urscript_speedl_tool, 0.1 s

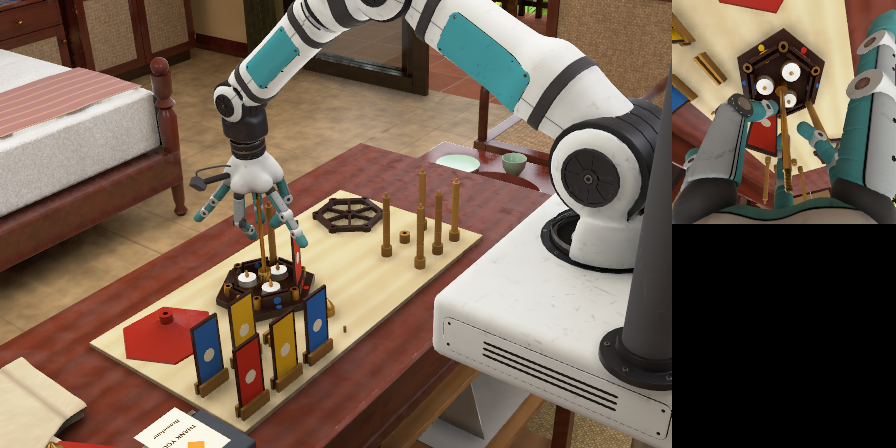R -164 715 1295, 4 100 7, 49 -8 87, 35, tips 0 -25 147, 110 -35 132, 15 21 146, -15 20 146, -113 -37 129. Base. Camera 875, -2 49 87, 100 4 0

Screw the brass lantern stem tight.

speedl(in_tool([-0.003, -0.005, 0.018, -0.43, 0.04, -0.05]), a=5)
rq_move(199)
set_thumb([0.000, 0.000, 0.000])
set_index([0.000, 0.000, 0.000])
set_middle([0.000, 0.000, 0.000])
set_ring([0.000, 0.000, 0.000])
set_little([0.000, 0.000, 0.000])
set_base([0.000, 0.000, 0.00])
